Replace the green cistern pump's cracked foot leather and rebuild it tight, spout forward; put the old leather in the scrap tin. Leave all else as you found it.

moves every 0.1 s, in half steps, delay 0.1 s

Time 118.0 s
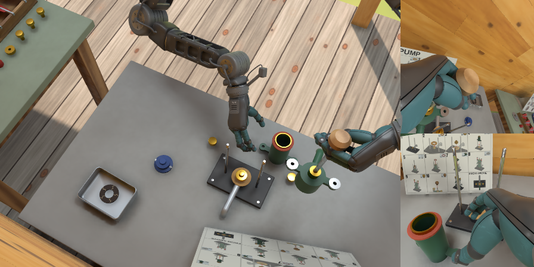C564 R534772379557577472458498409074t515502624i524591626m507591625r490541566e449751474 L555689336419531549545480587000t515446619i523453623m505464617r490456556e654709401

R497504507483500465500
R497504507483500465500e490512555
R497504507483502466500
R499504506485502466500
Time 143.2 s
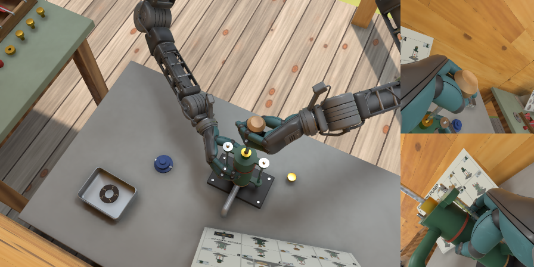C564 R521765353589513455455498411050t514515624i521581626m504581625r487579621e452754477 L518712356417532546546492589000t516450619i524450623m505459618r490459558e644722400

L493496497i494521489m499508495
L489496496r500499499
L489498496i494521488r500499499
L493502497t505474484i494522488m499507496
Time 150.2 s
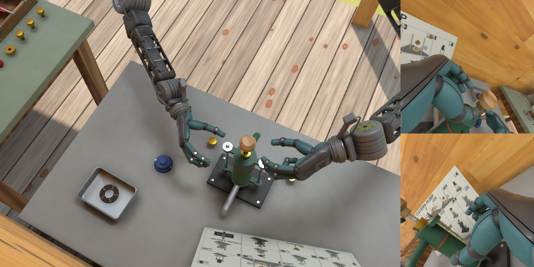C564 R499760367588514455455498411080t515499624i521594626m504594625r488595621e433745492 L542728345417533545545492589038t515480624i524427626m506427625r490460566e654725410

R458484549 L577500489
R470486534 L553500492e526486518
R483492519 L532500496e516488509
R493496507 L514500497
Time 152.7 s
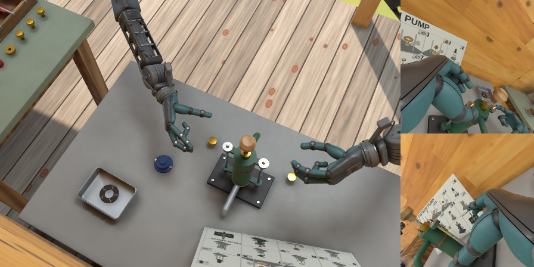C564 R492758375588513455455498411096t515490624i524604625m506604626r490540567e427740501 L554728343417533545545492589038t515480624i524427626m506427625r490460566e660722414

R503510506509502515500t500512500i500489500m500489500 L505528507493500485500
R506514509512502522500t500510500i500490500m500489500 L508542511488500478500
R510518512516502530500t500512500i500489500m500489500 L512554512483500475500
R511520514518502533500t500514500i500489500m500488500e484480491 L513562514482500471500
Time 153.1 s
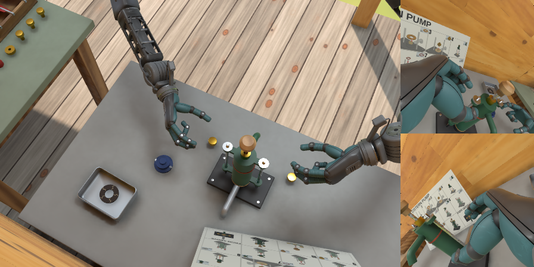C564 R492761377586527456455499411069t515505624i524588626m506589626r490540566e425738501 L556735345422545543545493589038t515480624i524427626m506427625r490460566e663719416

R511520514518502533500t500512500i500489500m500488500e483478485 L513564516482500469500
R510520512518502533500t500505500i500494500m500493500 L511564516482500469500
R512522512518502533500t501508499i500495499m500495499r500500499 L513566516482500467500
R513522514518502533500t500499500i500497500m500497500r500499500 L511564516482500467500
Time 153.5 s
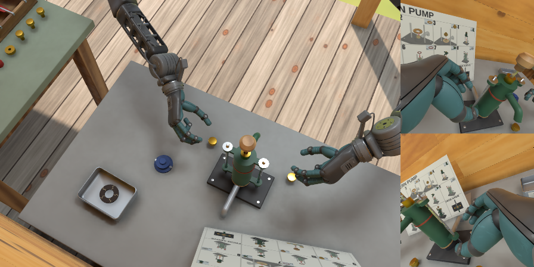C564 R494766380575552460453500411045t515517625i524576626m506576626r490540566e423735497 L559750348434566536544495590038t515480624i524427626m506427625r490460566e666716417

R513522514518502533500t500503500i500497500m500497500 L511564516482500469500
R512520512518502533500t501514498i499492499m500492498r500500499 L511564516482500469500
R514522512518502533500t500502500i500499500m500499500r500501500 L511566516482500469500
R514524512518502533500 L511566514482500469500
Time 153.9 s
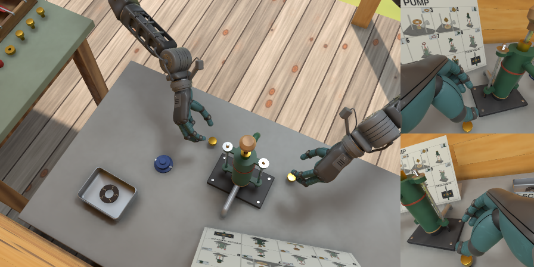C564 R496771383560573467452500412030t516525624i523570625m506571624r490540566e424735492 L562764351451583526543497590038t515480624i524427626m506427625r490460566e666715418

R514524512518502533500r500500501 L511564514482500471500
R512522512521502535500e520508454 L509556515483500473500
R512520512518502533500e522508453 L506542511488500478500
R512520510516502530500e522508457 L505528507491500485500
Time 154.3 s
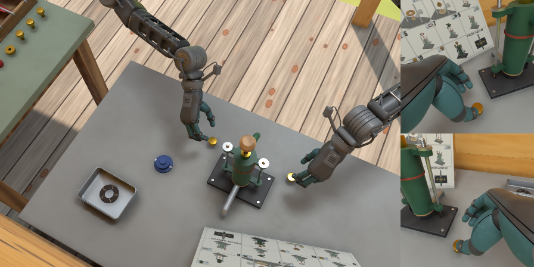C564 R498777386539589478451500413037t515521624i524573626m506573625r490540566e428737483 L565777354469594515543500590038t515480624i524427626m506427625r490460566e665719418

R510518508512502522500 L502514502
R507510505509502515500
R502504502 L500500500
R500502500
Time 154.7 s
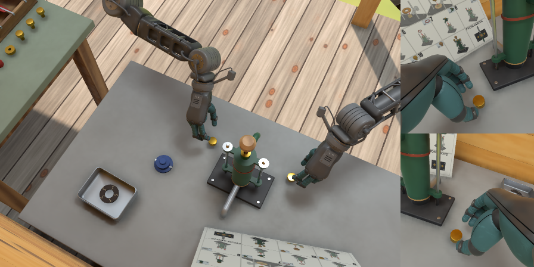C564 R500780388526595485450500413037t515520624i524573626m506573625r490540566e431739478 L565780354473595512543500590038t515480624i524427626m506427625r490460566e665719419

hold
hold
R503506495t500501500i500499500m500499500 L496508499t500499500i499501499m500501500
R506514491 L490516500
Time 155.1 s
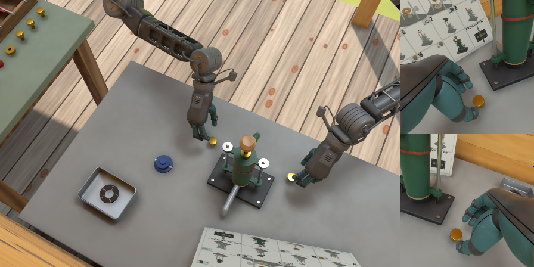C564 R500780388526595485450500413037t515520624i524573626m506573625r490540566e432739478 L565779354473595512543500590038t515480624i524427626m506427625r490460566e665720419

R510526486 L482526501
R509534484 L480532502
R506536489 L484536501
R503532495 L492532501
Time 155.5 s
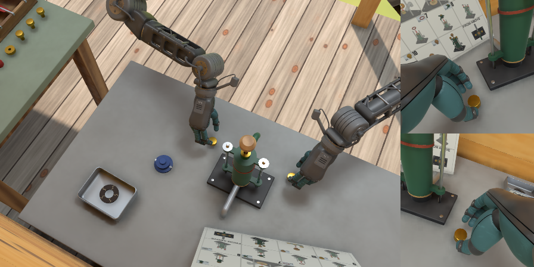C564 R501786385526595485450500413036t515521624i524572625m506572625r490540566e435741477 L562785354473595513543500590036t515479624i523428625m506428625r490460566e661725418

R502526500 L498526500
R500522500 L500522500
L500512500
R500504500500500502500
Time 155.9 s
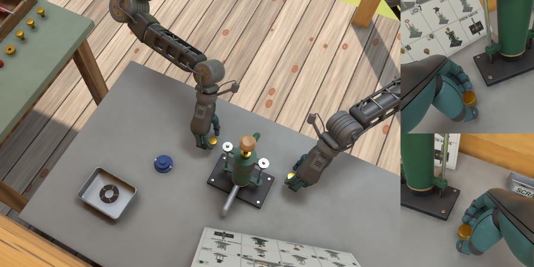C564 R502791385526595485450500413036t515521624i524572625m506572625r490540566e436743477 L561790354473595513543500590036t515479624i523428625m506428625r490460566e660727419

R500500500
Rt500506500i500494500m500494500 Lt500494500i500505500m500506500
Rt500502500i500499500m500499500 Lt500489500i500511500m500511500
Rt500506499i500497499m500497499r500500498 Lt500497500i501503501m500502500
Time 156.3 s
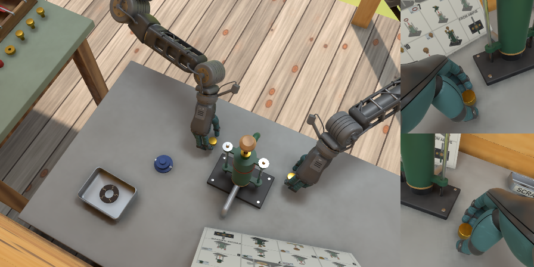C564 R502791385525596485450500413031t515524624i524569626m506569625r490540566e436743477 L561790354473595512543500590031t515476624i523430625m506430626r490460566e660727419

Rt500504500i500494500m500495500r500500499 Lt500497499i500499500m500500499r500500499
Ri500495500m500495500 Lt501494498i500499499m500501498r500500497
Rm500496500r500500501 Lt501484496i499507498m500509497
Rm500499500 Lt501486497r500500497
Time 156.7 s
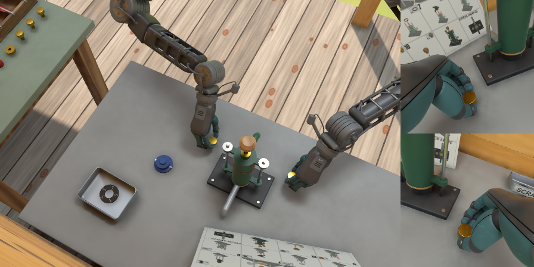C564 R501791384525596485450500413023t515527624i524566626m506566626r490540565e436743477 L561790354473595512543500590023t515471624i524433625m506433625r490460564e660727419

Rt500507498i499497499m500497499r500500499 Lr500500497
Rt501513496i499494498m500495498r500500497
Rt501514496m500494497 Lr500500497
Rt501514496i499492498m499493497r500500497 Lr500499497
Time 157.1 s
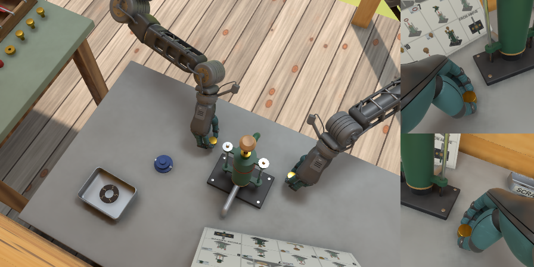C564 R502791385525596485450500413021t515529624i524565625m507565625r490540564e436743477 L561790354473595512543500590021t515470624i524435625m506434625r490460561e660727419

Rr500500497
Lr500499497
Rm500493498r500500497
hold
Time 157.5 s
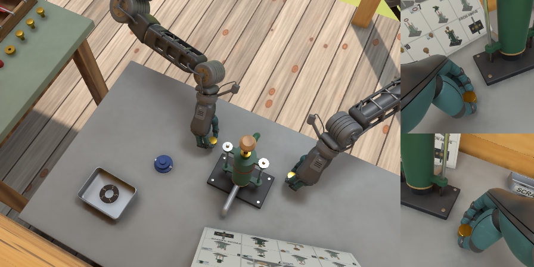C564 R502791385525596485450500413021t515529624i524565625m506565625r490540561e436743477 L561790354473595512543500590021t515470624i524435625m506435625r490459557e660727419

R500498500r500501497 Lr500499499
R500488500 L500490500
R500474500e492490491 L500476500
R499450496r500501498e489484486 L497448496
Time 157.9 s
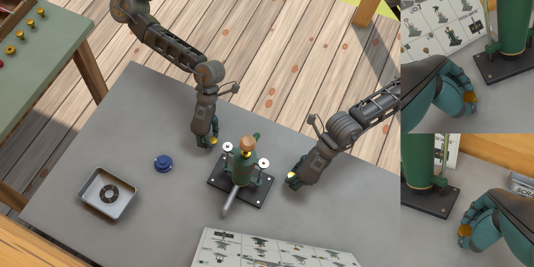C564 R502790385525596485450500413021t515529624i524565625m506565625r490541558e435742477 L561789355473595512543500591021t515470624i524435625m506434625r490458556e661726419

R501426494e488480482 L495426495
R500408490e491476475 L493408493
R502400487e494474467 L489400494
R501396484e497474462 L486396492
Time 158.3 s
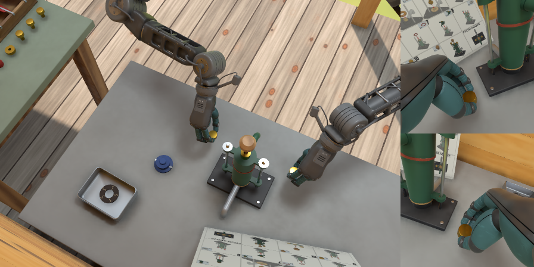C564 R502774383525596485450500413021t515529624i524564625m506565625r490542556e433737472 L560774354473595512543500591021t515470624i524435625m506435625r490457556e662721416

R501396484e500472459 L486396490
R501396486e502470457 L486394490
R503396483e506470454 L484396491
R504398479e511466449 L480398492
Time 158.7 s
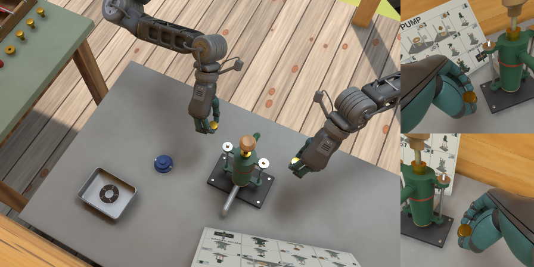C564 R502753380525596485450500413020t515529624i524564625m506565625r490542556e434731463 L557752352473596512543500591021t515470624i524435625m506435625r490457556e660716411

R509402470e518464444 L470404489
R519424450e530466435 L446426486
R531450427 L423452482e422510442
R536474420 L413476482
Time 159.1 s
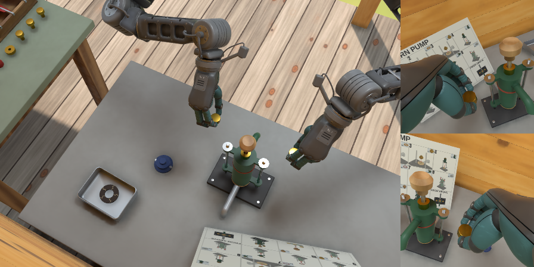C564 R505735371525596485450500413020t515529624i524564625m506565625r490542556e440725450 L549735349473596512543500590021t515470624i524435625m506435625r490457556e649717401

R535492428 L421490482
R524508453 L447506490
R512514475 L473512495500500500500
R504510491 L492510500
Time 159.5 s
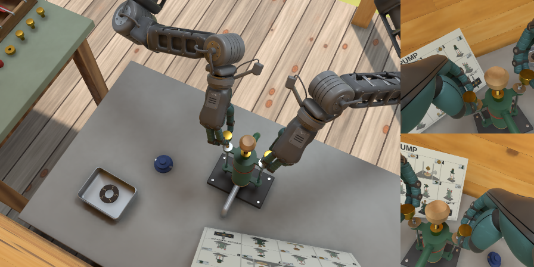C564 R510734359525596486450500413020t515529624i524564625m506565625r490542556e447722443 L535733346473596513543500590021t515470624i524435625m506435625r490457556e638719395

R502504498500500498500
hold
hold
R500504500 L500504500
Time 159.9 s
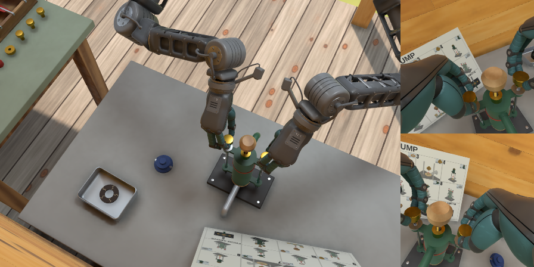C564 R511735358526596485450500413020t515529624i524564625m506565625r490542556e447723443 L534734346473596513543500590021t515470624i524435625m506435625r490457556e638719395

R500508500 L500508500
R500510500 L500510500
R500510500 L500508500
R500508498 L500506500
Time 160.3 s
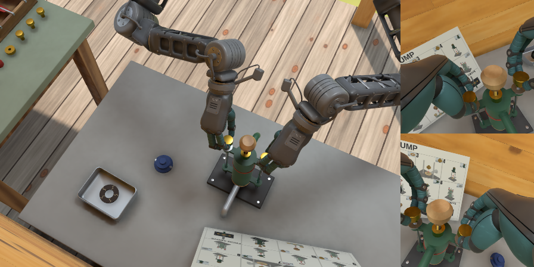C564 R511736358526596485450500413020t515529624i524564625m506565625r490542556e447724444 L534736346473596513543500590021t515470624i524435625m506435625r490457556e638720396

R500506498
R500504500
hold
hold
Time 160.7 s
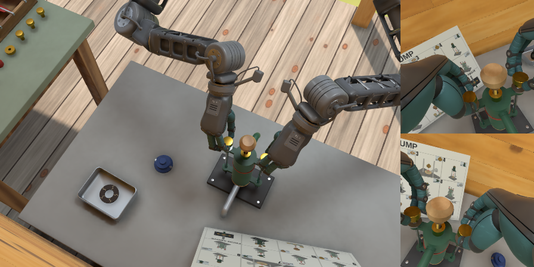C564 R511738358526596485450500413020t515529624i524564625m506565625r490542556e447724444 L534736346473596513543500590021t515470624i524435625m506435625r490457556e638720396

hold
R500504500 L500504500
R500506500t500510497i499495498m500495498r500501500 L500506500t500490497i500504499m500505498
R500506500t500503499i500498499m500498499 L500506500t500497500i500501500m500502500
Rt500499500i500501500m500501500r500499500 Lt500501500i500499500m500499500
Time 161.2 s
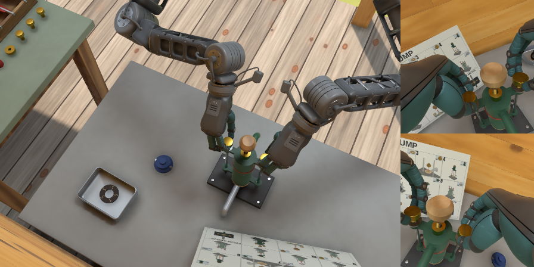C564 R511738358526595485450500413021t515529624i524565625m506565625r490543556e447725444 L534737346473596513543500590021t515470624i524435625m506434625r490457556e638720396

Rt500498500i500502500m500502500r500499500 Lt500502500i500498500m500498500
Rm500502500
Ri500501500
hold
Li500501500
Lm500501500
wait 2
R524500499 L521500502
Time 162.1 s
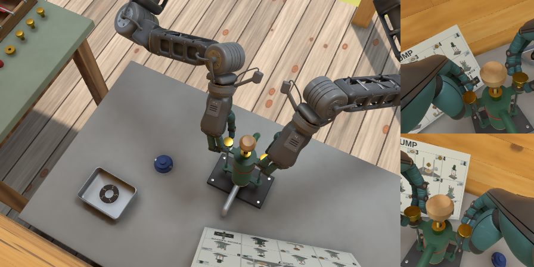C564 R511739358526596485450500413026t515526624i524567625m506567625r490542556e447725444 L534737346473596513543500590025t515473624i524433625m506433625r490457556e638720396

R541498502 L536502507
R525500514i500501500m500501500r500500501 L521504516
R493502528m500496499 L489504529i498507499
R463504531m500492498e464502525 L461504530i497511498
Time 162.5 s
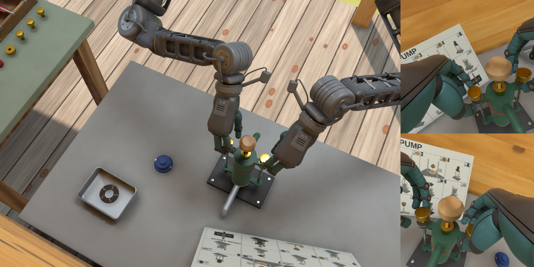C564 R515738359526595485450500413030t515526624i524567625m507576627r490542556e448725444 L538737347473596512543501590029t515473624i525424626m506433625r490457556e641720398

R454504525m499488497e462498525 L450506526i498514498
R456504504t500501500i498495499m499487496 L452506507i498514497
R470504481i498492499m499494498 L470506483i500506499m501509498
R499500464i499495499m500501500r500500501 L503500463t500501500i501498500
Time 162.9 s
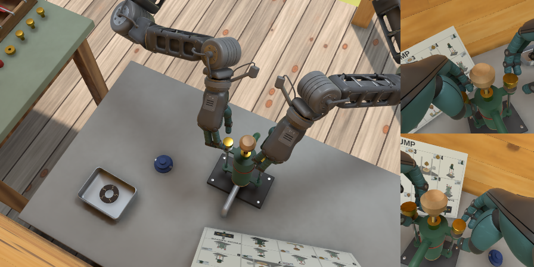C564 R507739361526596485450500413025t515527624i524569625m506565624r490542557e444725447 L529738349473596513543500590023t515473624i523438624m506432625r490457556e634722395

R525496461t500499500i500499500m500503501r500499504 L527498462i501495501m500501500r500502505
R541500472i500501500r500499505 L542500476i500495501m500498500r500502506
R550502482t507503500m500502501r500499505 L552500486i500497501
R547502499t510507500 L549498501t493496499r500500503
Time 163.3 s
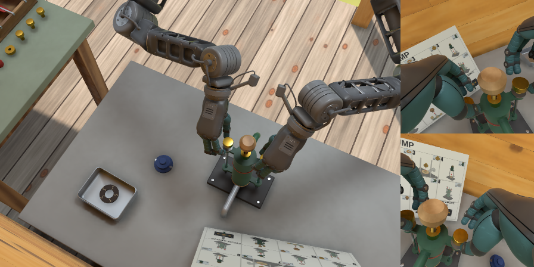C564 R511739355526596486450501413032t509519624i523567625m506567625r490541561e450724442 L533738344473595513543500590030t520479625i523434625m507433625r490459561e638720396

R531498523t506508500 L529496523t494494499
R498502541t501502500r500500502 L494502542t499499500r500500502
R473502540t499500500r500500502e468502522 L471504540r500500503
R455504531t498498500 L451504534t502501500
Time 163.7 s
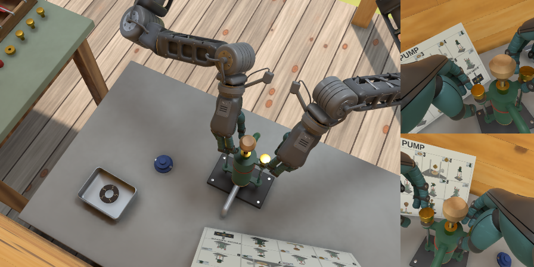C564 R516738359526595485451499413029t517527624i523568625m507576627r490540564e448725443 L539737347473596511542501591030t514473624i523425626m507432625r490459563e641721398

R448506526m499489497 L444506527i501510498r500500501
R456506506m499488497 L452508507i500511498m500504500e462502483
R472504481i499492499m500496499 L472506481i500503499m500508499e470496483
R500500459m500501500 L503498461i500499500e492492491
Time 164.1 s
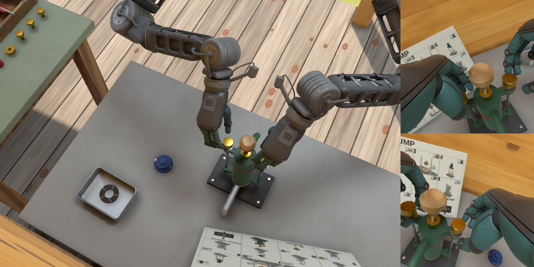C564 R507739361526596485450500413026t515526624i524569625m506566625r490541565e443725447 L529738349473596513543500590026t515474624i524434625m506431625r490459565e634721395

R525498459i500499500r500500501 L527496462m500501500r500500501
R540500474m500502501 L542500476i500498501m500499500
R548502485t507505500i500501500 L550502486t496498500
R547500499t509508500 L547498503t493495499
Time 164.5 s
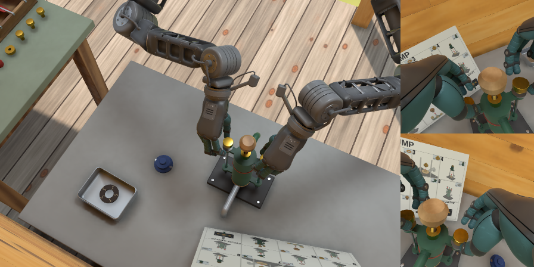C564 R511739355526596486450501413033t510519624i524567625m506568625r490541566e450724442 L534738344473595513543500590032t520479625i524432625m506433625r490459566e638720396

R531498523t506508500 L529496525t495494499
R498502541t501502500 L496502542t499498500
R473502540t499499500 L471504538t501500500
R455504531t498498500m499494498e460502528 L451504532i500506499
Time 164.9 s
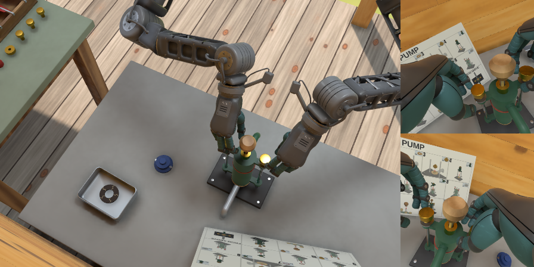C564 R516738359526595485451499413029t517528624i524568625m507576628r490541566e449725444 L539737347473596511542501591030t514473624i523425627m506432625r490459566e642720398

R450506526m499489497 L444506527i500511498
R456506504m499488496 L452508507i499511498
R472504481i498492499m500496499 L470506481i500503499m501508498
R499498462m500501500 L503500461i500499500m500504499
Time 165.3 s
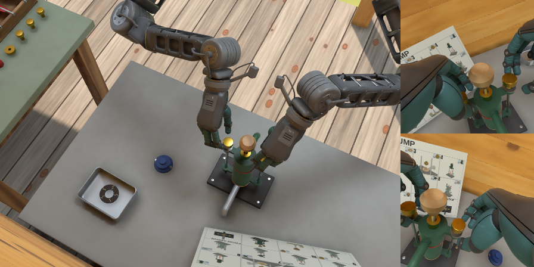C564 R507739361526596485450500413026t515526624i524569625m506566624r490541566e443725447 L529738349473596513543500590026t515474624i523435625m506431625r490459566e634722395

R525498459i500499500 L527496460m500501500
R541500472m500502501 L544500475
R550502484i500501500 L552500486i500499501
R547500501t509508500 L547498503t493495499
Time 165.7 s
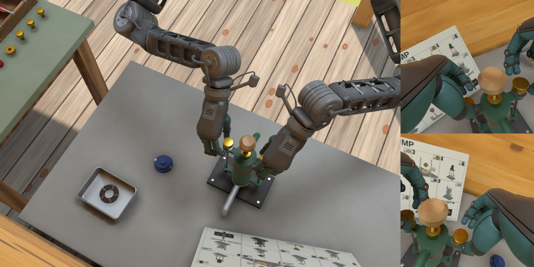C564 R511739355526596486450501413033t509519625i524567625m506568625r490541566e450724442 L534738344473595513543500590031t520479625i524433625m507433625r490459566e638720396

R529498523t506507499 L527498525
R498502541t501502500e482504514 L494502542t499499500
R473504540t499499500 L471504538t501500500
R455504531m499494498 L451504532i501506499
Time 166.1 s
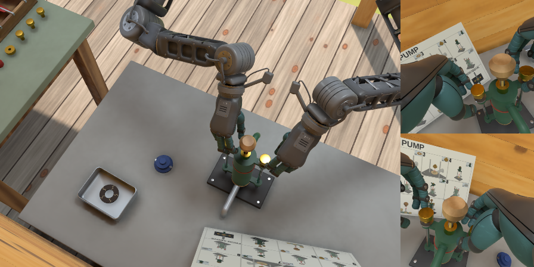C564 R516738359526595484451499413029t517527624i524568625m508575627r490541566e448725443 L539737347473596511542501591030t514474624i523425627m506433625r490459566e641721398

R450506526m498489497 L444506527i501510498e464504484
R456506504m499488496 L453506509i500510497
R472504479i498492499m500496499 L472506481i500503499m500508498
R499500462m500501500 L503500461i500499500
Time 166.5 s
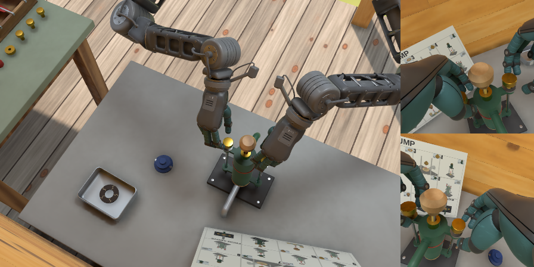C564 R506739361526596485450500413027t515526624i524569625m506565624r490541566e443725447 L529738350473596513543500590026t515474624i524434624m506431626r490459566e634721395

R525498461i500499500m500503501 L527496460i500498501m500501500
R542500474 L542498476m500499501
R550502484t507505500 L550500486
R547500499t509508500i500501500 L547498503t493495499m500499500
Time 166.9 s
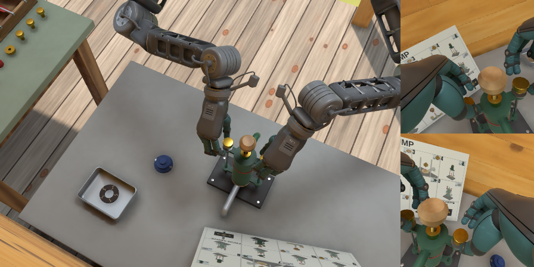C564 R511739355526596486450501413033t510519625i523567625m506568625r490541566e450724442 L534738344473595513543500590032t520479625i524433625m506433626r490459566e638720396

R529498523t505507499 L529498525t495494499
R498502541t501501500 L496502542t499499500
R473504540t499499500e468504522 L471504538t501500500
R457504531m499494499 L451504532
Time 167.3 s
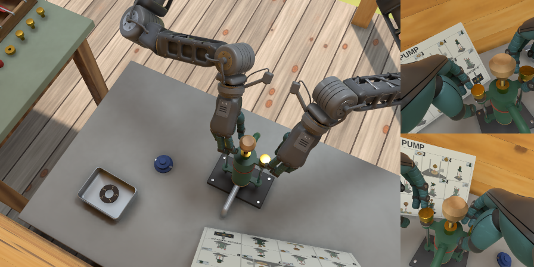C564 R516738359526595485451499413030t517527624i523568625m508575627r490541566e448725444 L539737347473596511542501591030t513473624i524425626m506432625r490459566e642720398

R450506526m498489498 L444506527i500510499
R456506506m499488497 L452508507i499510498m501504499
R472504481t499500500i499492499m500496499 L472506481i499503499m501508498
R499498462i500495499m500501500 L503500461i500499500m500504499
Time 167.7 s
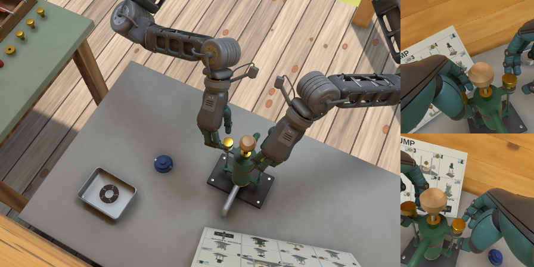C564 R507739361526596485450500413026t516526624i524569625m506565625r490541566e443725447 L529738349473596513543500590026t515474624i524434625m506431625r490459566e634722395

R525498459i500499500 L527498462m500501500
R541500472 L543500478m500499501
R550502482t507504500 L550500486
R547500499t510508500 L547498501t494496499m500499500
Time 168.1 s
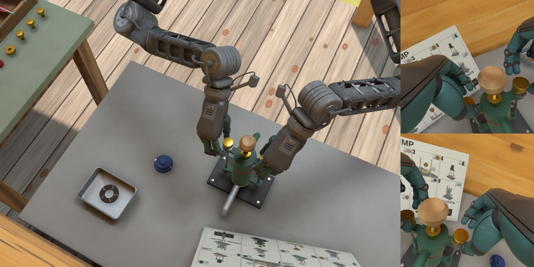C564 R511739355526596486450501413033t509519625i524567625m506567625r490541566e450724442 L534739344473595513543500590031t519479625i524433625m507432625r490459566e638721396

R529498523t507508499 L529496523t496495499
R498502543t501502500e483506516 L496502542t499499500e516496507
R473504542t499499500e468504524 L471504540t501500500
R455506531t498498500e462504527 L451504532
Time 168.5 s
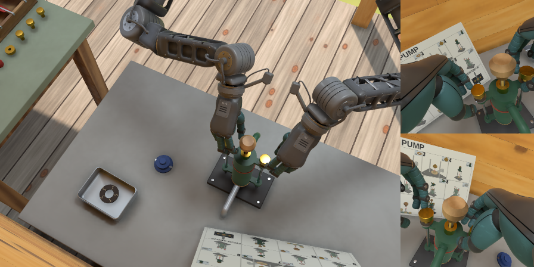C564 R516738359526595484451499413029t517527624i524567625m507576627r490541566e448725444 L539738347473596511542501591030t514474624i523425626m507432625r490459566e642720398

R452506525m499489497e468504524 L446506528i500510499
R478506504m499488497e493498503 L475508509i499510499
R509504482t499500500i498492499m500496499 L507506484i500503500m500508499
R522502475i499493498m500501500 L524500475i500499500m500508498
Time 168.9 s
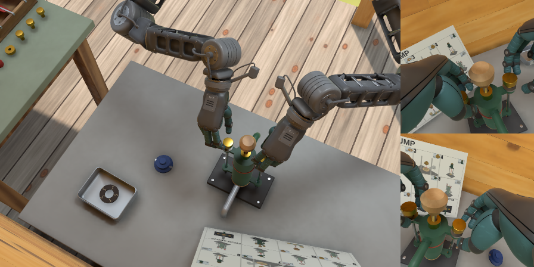C564 R509739361526596485450500413028t516526624i524571626m506566625r490541566e446725445 L531738350473595513543500590028t515474624i523434625m507428626r490459566e637721396

R514500487i499494499 Lm499508498
Ri500498499 L502500500
Ri500501500m500501500
Ri500501500
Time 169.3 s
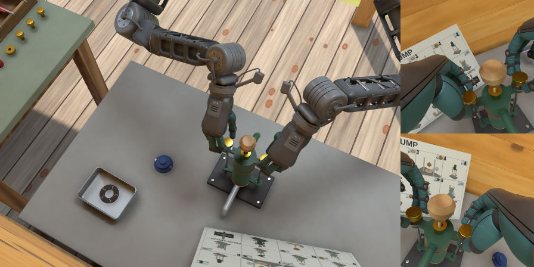C564 R511739358526596485450500413026t515526624i523566625m506568625r490541566e447725444 L534738347473596513543500590027t515474624i524432625m506433625r490459566e638721396

hold
R512500500 L498502502
R532500498i500501500 Lm500502500
R532500506m500499500
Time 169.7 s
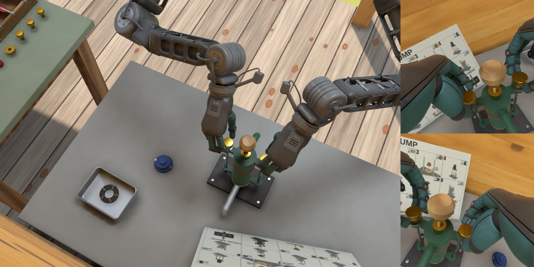C564 R513739358526596485450500413028t515526624i523567625m506570625r490541566e449725443 L534738346473596512543500590026t515474624i524432625m506433625r490459566e638721396

R504502522 Lm501501500
R473502532m500493499
R455504529m499489498
R456504512i499496500m499486497
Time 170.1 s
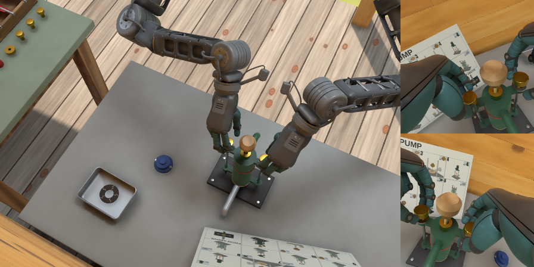C564 R512739360526595484450499413034t515526624i525575626m507576627r490541566e446726446 L534738346473596512543500590026t515474624i524432625m507434625r490459566e638721396

R463504489i498491499m500490497 Lm500499500
R486500468i499491499m500500499e500486490
R511500461i500497500m500503501
R533500469i500501500
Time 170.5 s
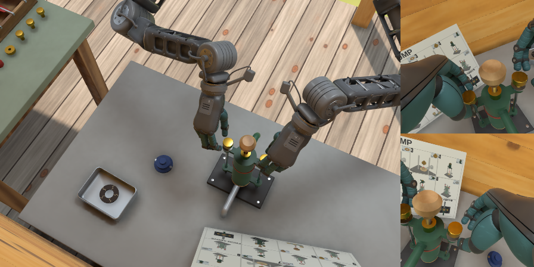C564 R507739357526596485450500413025t514525624i523566625m506564624r490541566e445724445 L534738347473596513543500590027t515474624i524432625m507432625r490459566e638721396

R545500477t504503500m500502501
R547500491t509507500m500501500
R537500513t508510499 Lm499503499
R513502536t502504500
